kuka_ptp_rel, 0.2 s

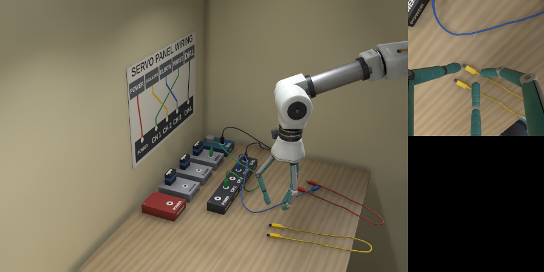R joints -13 124 15 99 -63 70 17, 546 -393 835, 1 -1 -100, -100 0 -1, 31, tips 0 -36 199, 13 8 199, -14 8 200. Torso joints 169. Base. Camera 523 706 1587, 19 -87 -46, -98 -22 1

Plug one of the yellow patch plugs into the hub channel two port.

PTP_REL {A1 -2.33, A2 -0.05, A3 -0.39, A4 0.78, A5 -1.18, A6 -2.89, A7 0.93}
